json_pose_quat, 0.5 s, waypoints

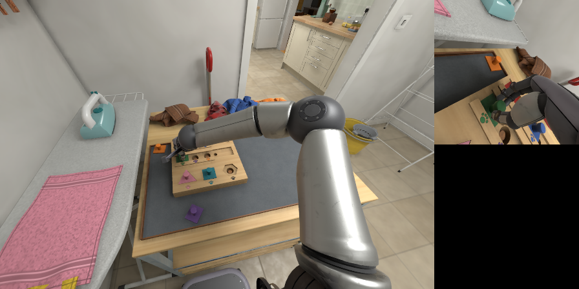R 545 35 919, 1 4 -100, 95 30 3, 16, tips 12 23 105, 21 51 106, 5 52 105, -8 36 47. Base. Head -12 47. Camera 129 -18 1401, 67 -15 -73, -21 -98 0
{"arm": {"position": [0.545, 0.035, 0.919], "rotation": [0.008, -0.590, -0.807, -0.022], "gripper": 0.016, "thumb": [0.012, 0.023, 0.105], "index": [0.021, 0.051, 0.106], "middle": [0.005, 0.052, 0.105], "ring": [-0.008, 0.036, 0.047]}, "base": [0.000, 0.000, 0.000], "head": [-0.216, 0.816]}

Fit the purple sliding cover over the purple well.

{"arm": {"position": [0.545, 0.035, 0.918], "gripper": 0.036, "thumb": [0.012, 0.015, 0.104], "index": [0.020, 0.064, 0.105], "middle": [0.005, 0.064, 0.105], "ring": [-0.008, 0.035, 0.052]}}
